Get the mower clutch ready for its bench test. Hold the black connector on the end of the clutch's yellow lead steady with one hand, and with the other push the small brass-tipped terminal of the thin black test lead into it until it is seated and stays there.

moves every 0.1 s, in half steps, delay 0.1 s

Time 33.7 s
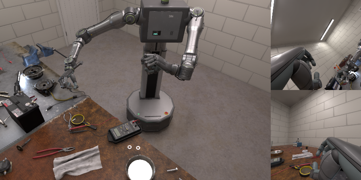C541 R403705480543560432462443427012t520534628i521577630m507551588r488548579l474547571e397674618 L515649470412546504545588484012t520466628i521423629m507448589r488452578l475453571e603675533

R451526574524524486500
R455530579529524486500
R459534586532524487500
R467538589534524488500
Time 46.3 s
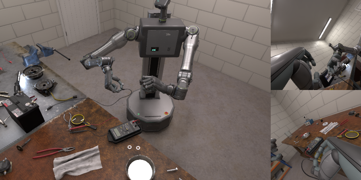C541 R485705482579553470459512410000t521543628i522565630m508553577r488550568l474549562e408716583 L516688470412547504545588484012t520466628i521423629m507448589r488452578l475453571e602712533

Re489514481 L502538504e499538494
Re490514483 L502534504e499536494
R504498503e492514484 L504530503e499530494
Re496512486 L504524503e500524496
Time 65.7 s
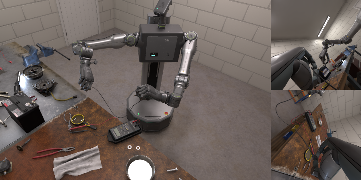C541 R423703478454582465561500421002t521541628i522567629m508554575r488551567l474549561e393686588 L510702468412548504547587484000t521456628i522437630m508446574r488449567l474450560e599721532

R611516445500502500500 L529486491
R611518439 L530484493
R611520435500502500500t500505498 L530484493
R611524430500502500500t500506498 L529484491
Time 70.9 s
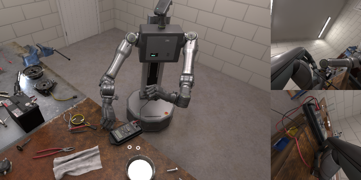C541 R459740430454582466559500419002t521542625i522572626m508552585r488548576l475547568e451735538 L521697463412548504547587484000t521456628i522437630m508446574r488449567l474450560e606717528

R499432512t499490503i498508503m500500503
R497412517t500491503i499507503
R494396520
R494400520i500501500l501499501
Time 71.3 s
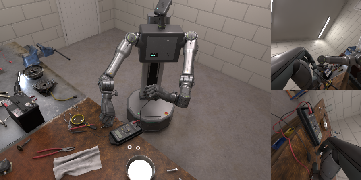C541 R458729431454582466559500419016t521532628i520580630m508552588r488548578l474547570e449731537 L521697463412548504547587484000t521456628i522437630m508446574r488449567l474450560e606717528

R496430515
hold
hold
hold
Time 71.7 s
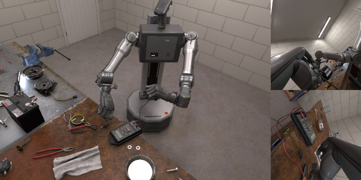C541 R457719433454582466559500419017t521531628i520580629m508552588r488547578l475546571e446724534 L521697463412548504547587484000t521456628i522437630m508446574r488449567l474450560e606717528

hold
hold
hold
hold
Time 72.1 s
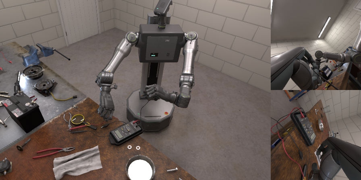C541 R457719433454582466559500419017t521531628i520580629m508552588r488547578l475546571e446724534 L521697463412548504547587484000t521456628i522437630m508446574r488449567l474450560e606717528

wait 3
Ri500500501
Rt500496506i498506509
Rt500483516i497521518
Rt500468519i498535517
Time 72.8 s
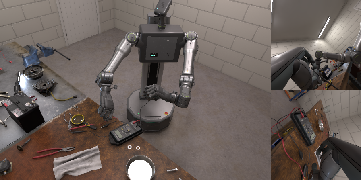C541 R457719433454582466559500419019t521530630i520582633m508552588r488547578l475546571e446724534 L521697463412548504547587484000t521456628i522437630m508446574r488449567l474450560e606717528

Rt500464511i500530508
Rt498475503i501520500
Rt497489499
Rt498495499
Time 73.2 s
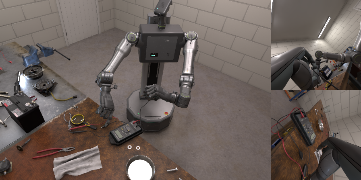C541 R457719433454582466559500419076t520492648i518620649m508552588r488547578l475546571e446724534 L521697463412548504547587484000t521456628i522437630m508446574r488449567l474450560e606717528

hold
hold
R495498504501500502500i500497501
R459500517510494506500t500503501i500492501
R417504530521490512500t500507501i500489501
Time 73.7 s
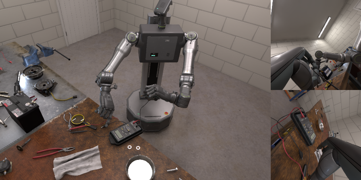C541 R457719433453582467559501419082t518487647i518622648m508552588r488547578l475546571e446724534 L521697463412548504547587484000t521456628i522437630m508446574r488449567l474450560e606717528

R384504544528484513500t500510501i500489500
R373502553530482512500t500510500i500490500
R373496560529480511500t500510500i500490500
R377488562529480511500t500510500i500490500
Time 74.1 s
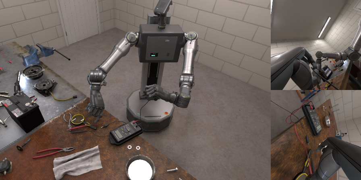C541 R441720439450583474564515425065t518498648i518609649m508552588r488547578l475546571e436717538 L521697463412548504547587484000t521456628i522437630m508446574r488449567l474450560e606717528

R379480568526480508500t500511500i500490500
R381474571525480506500t500510500i500495500
R384468577523480502500t500510500i500495500
R387466580522478501500i500491500m500500499l500500499
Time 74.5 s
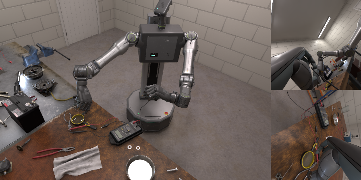C541 R417718452449584481572531438044t518512648i518597649m508552588r488547578l475546571e423708544 L521697463412548504547587484000t521456628i522437630m508446574r488449567l474450560e606717528

R390464585522478499500t500499500i500499500m500500501l500501500
R391466589519476498500t499500500i500501500
R394474594515474495500t500501500
R396486598513474494500t500503500
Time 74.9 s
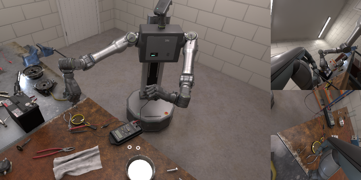C541 R401713463451586484579536450040t518515648i518593649m508552589r488547578l474547571e413697553 L521697463412548504547587484000t521456628i522437630m508446574r488449567l474450560e606717528

R395498600510474493500
R397508601507474492500l500499500
R398514603503472492500
R401518604500474491500
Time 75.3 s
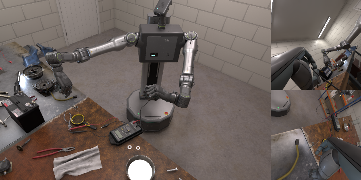C541 R381713481458589482588535468038t518518648i518594649m508552589r488547578l474546571e403690566 L521697463412548504547587484000t521456628i522437630m508446574r488449567l474450560e606717528

R402514606497474493500l501500500
R403506608493476494500
R403494610489476496500
R404484607486478498500
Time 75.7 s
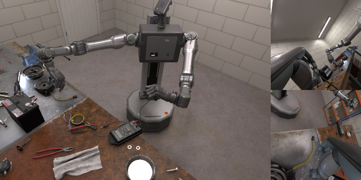C541 R365716498465590474593530481037t518518648i518594649m508552589r488547578l475546571e395683581 L521697463412548504547587484000t521456628i522437630m508446574r488449567l474450560e606717528

R411484597485480501500
R420492584486484502500
R434516566
R447534552
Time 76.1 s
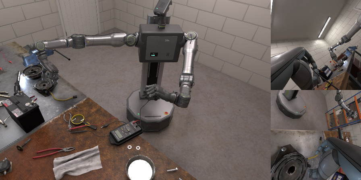C541 R350714513470587462595528489037t518518648i518594649m508552589r488547578l475546571e391675594 L521697463412548504547587484000t521456628i522437630m508446574r488449567l474450560e607717528

R467534533
hold
hold
hold
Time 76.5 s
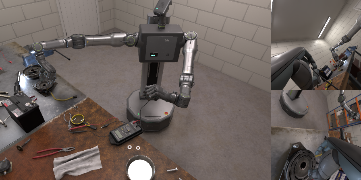C541 R343719517470587461595529490037t518518648i518594649m508552589r488547578l475546571e391676595 L521697463412548504547587484000t521456628i522437630m508446574r488449567l474450560e607717528

hold
hold
R504498503498500501500
R504500505
R506514504
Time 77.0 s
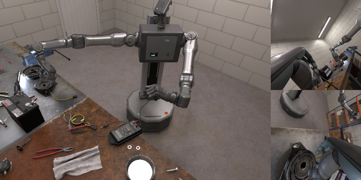C541 R343719517469587461595529490037t518518648i518594649m508552589r488547578l475546571e391676596 L521697463412548504547587484000t521456628i522437630m508446574r488449567l474450560e607717528

R509532505
R509544505
R509544505
R507536506
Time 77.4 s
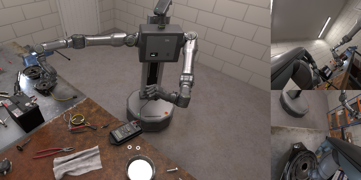C541 R344723517469587461595529490037t518518648i518594649m508552589r488547578l475546571e391677597 L521697463412548504547587484000t521456628i522437630m508446574r488449567l474450560e607717528

R506528504
R504524505
R504522503
R504516505
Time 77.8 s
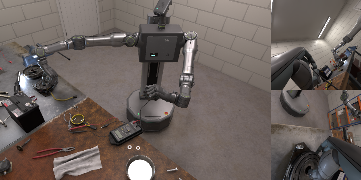C541 R344729517469587461595529490037t518518648i518594649m508552589r488547578l475546571e390680599 L521697463412548504547587484000t521456628i522437630m508446574r488449567l474450560e607717528

hold
hold
hold
Rt502502500i500498500
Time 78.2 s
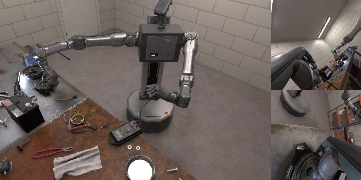C541 R345731518468586461595530489039t516517648i518594649m508552589r488547578l475546571e390681600 L521697463412548504547587484000t521456628i522437630m508446574r488449567l474450560e606716528

Rt502506500i500495500
Rt502509500i500492500
Rt502512500i500490500
Rt502512500i500501500
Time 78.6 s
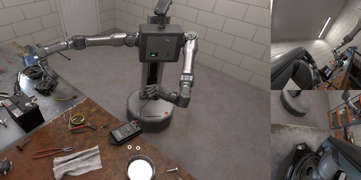C541 R345731518468586461595530489036t516517648i518590650m508552589r488547578l475546571e390680600 L521697463412548504547587484000t521456628i522437630m508446574r488449567l474450560e606716528

Rt502513500
Rt502507499i501491499m500500499
Rt502521495i502475495m500500497r500501497l500501497
R503504501t503531490i504463489m500500496r500500496l501500497
Rt503537488i505462487m500500496l501500497
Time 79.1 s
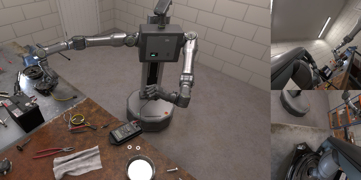C541 R345732517469587461595529489028t518524648i518588649m508552588r488548578l475547570e390681599 L521697463412548504547587484000t521456628i522437630m508446574r488449567l474450560e606716528

Rt503537488i506460486m500500496r500500497l501501497
Rm500500496r500500497l501501497
Rt502536488m500500496r500501497l500501497
Rm500500496r500501497l500500497
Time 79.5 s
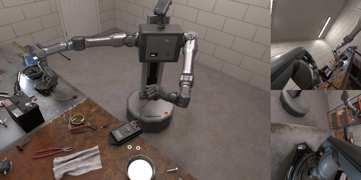C541 R344732517470587461595528490027t519525648i518588649m508552583r488548574l475547566e390682599 L521697463412548504547587484000t521456628i522437630m508446574r488449567l474450560e607717528

hold
Rm500500496r500501497l500501497
hold
R511494504
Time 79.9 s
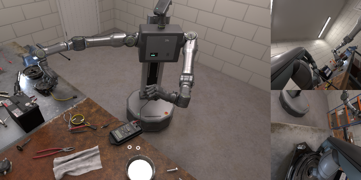C541 R344732517470587461595528489027t519526648i518588649m508552578r488549570l474548563e390681599 L521697463412548504547587484000t521456628i522437630m508446574r488449567l474450560e607717528

R521494501504500503500m500502499r499501498l500501499
R533492500505502502500
R544492499507502501500
R556490498507504501500t501539488i505462486m500500499r500502499
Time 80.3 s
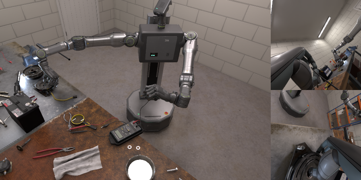C541 R346732517470587462595528489029t519524648i518586649m508553575r488550567l474550561e390681600 L521697463412548504547587484000t521456628i522437630m508446574r488449567l474450560e607717528

R569490496509504500500
R582490495509506500500
R590490495511506499500
R592490494509506500500
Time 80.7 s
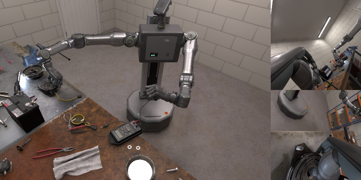C541 R355732516469589467595528488028t518524648i518586649m508553574r488551566l474550561e389677604 L521697463412548504547587484000t521456628i522437630m508446574r488449567l474450560e607717528

R593490496509506500500
R590492495507504501500
R590492498507504501500
R589492496
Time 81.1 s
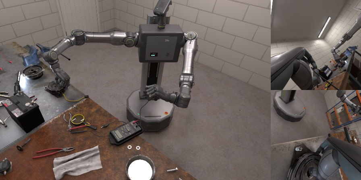C541 R370732515469591473595528486028t518524648i518586649m508553574r488551566l474550561e389672607 L521697463412548504547587484000t521456628i522437630m508446574r488449567l474450560e607717528

R588492494503502501500
R589492491
R588492490
R586492486499500503500
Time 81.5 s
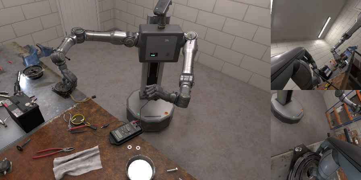C541 R384732513469592476595528485029t518524648i518586649m508553574r488551566l474550561e389668608 L521697463412548504547587484000t521456628i522437630m508446574r488449567l474450560e607717528

R585490482496500502500t500537488
R584492476495498503500
R581494471493498503500
R573494468493496503500
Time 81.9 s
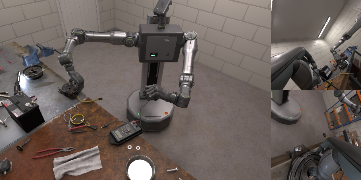C541 R397732510468591475595528484028t519524648i519586649m508553574r488551566l474550561e389671607 L521697463412548504547587484000t521456628i522437630m508446574r488449567l474450560e607717528

R562494471
R543494478495498503500
hold
hold
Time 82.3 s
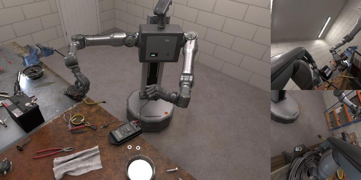C541 R408732504468590471595528485028t518524648i519586649m508553574r488551566l474550561e390681602 L521697463412548504547587484000t521456628i522437630m508446574r488449567l474450560e607717528

R504494503
hold
hold
hold
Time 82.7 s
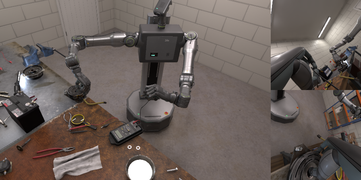C541 R409732503468590470595528484028t518524648i519586649m508553574r488551566l474550561e390681602 L521697463412548504547587484000t521456628i522437630m508446574r488449567l474450560e607717528

hold
hold
R514490496
R525488488499502503500
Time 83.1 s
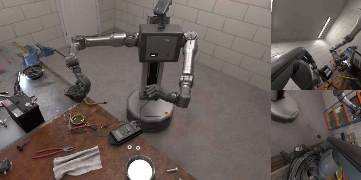C541 R409732503469590470595528484028t518524648i519586649m508553574r488551566l474550561e390681602 L521697463412548504547587484000t521456628i522437630m508446574r488449567l474450560e607717528

R541488479497504504500t500538488
R549488473497504504500
R555488467
R554488464497502504500
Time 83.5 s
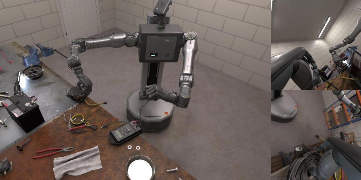C541 R413732500468590470594528482028t518524648i519586649m508553574r488551566l474550561e391687598 L521697463413548504547587484000t521456628i522437630m508446574r488449567l474450560e606717528

R555488463495500504500
R553488462
R553488462495500503500
R553488462
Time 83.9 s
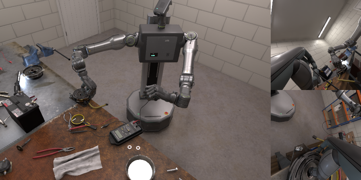C541 R421732493467589469594528481028t518524648i519586649m508553574r488551566l474550561e394698589 L521697463412548504547587484000t521456628i522437630m508446574r488449567l474450560e607717528

R553488462495500504500
R553488462
R551488463495500504500
R551490463
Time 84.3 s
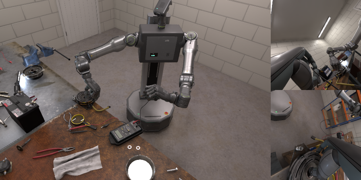C541 R429732487466588467594528480028t518524648i519586649m508553574r488551566l474550561e400707579 L521697463412548504547587484000t521456628i522437630m508446574r488449567l474450560e607717528

R551490463495498504500
R551490463
R553490462497498504500
R550492461
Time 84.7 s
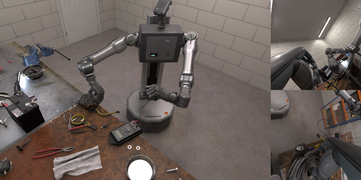C541 R437732480466587465594528480028t518524648i519586649m508553574r488551566l474550561e407714569 L521697463412548504547587484000t521456628i522437630m508446574r488449567l474450560e606717528

R547494463497498504500
R540494468499496503500
R527494478
R517494490
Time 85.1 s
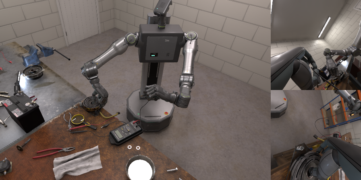C541 R444732473466587464594528481028t518524648i519586649m508553574r488551566l474550561e415719560 L521697463412548504547587484000t521456628i522437630m508446574r488449567l474450560e606717528

hold
hold
hold
hold
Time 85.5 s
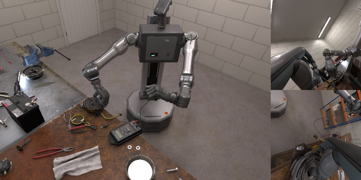C541 R446732471467587464594528482028t518524648i519586649m508553574r488551566l474550561e417720558 L521697463412548504547587484000t521456628i522437630m508446574r488449567l474450560e606717528

hold
hold
hold
hold
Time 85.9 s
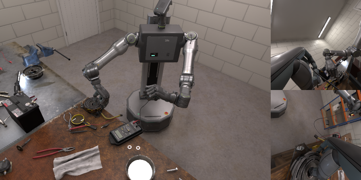C541 R446732471467587464594528482028t518524648i519586649m508553574r488551566l474550561e417720558 L521697463412548504547587484000t521456628i522437630m508446574r488449567l474450560e606717528

hold
Lt502489495
hold
hold
